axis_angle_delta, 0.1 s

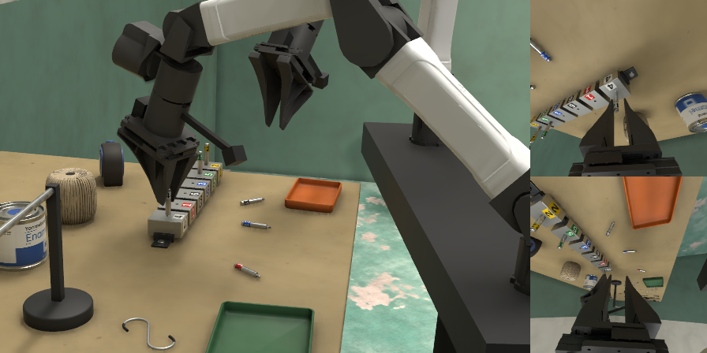R 356 -96 142, 37 51 -78, -82 58 0, 24. L 517 52 65, 28 -20 -94, 60 80 1, 18. Camera 419 1121 461, -4 -95 -32, -100 2 4

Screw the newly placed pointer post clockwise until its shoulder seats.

right position: 0.0 0.0 0.0
left position: -0.1 0.0 0.0; rotation: -0.08 0.06 0.99 25.4; gripper: 2.2
